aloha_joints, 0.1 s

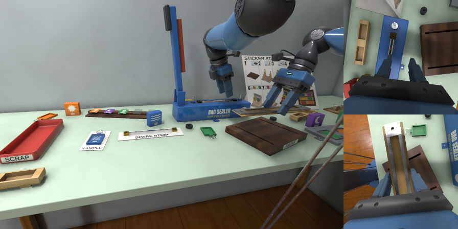R joints -24 -14 107 23 -82 113, 322 -12 124, 0 42 -91, 100 0 0, 53. L joints -11 16 73 22 -83 100, 535 40 124, 4 -39 -92, -100 -1 -4, 45. Torso joints 845. Base. Camera -108 446 299, 90 -24 -37, -25 -97 3
[-0.199, 0.285, 1.272, 0.383, -1.441, 1.748, 0.48, -0.425, -0.250, 1.867, 0.399, -1.437, 1.976, 0.56, 0.845, 0.000, 0.000, 0.000]

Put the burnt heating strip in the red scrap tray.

[-0.265, 0.392, 1.103, 0.406, -1.371, 1.781, 0.48, -0.423, -0.250, 1.870, 0.400, -1.441, 1.975, 0.47, 0.845, 0.000, 0.000, 0.000]
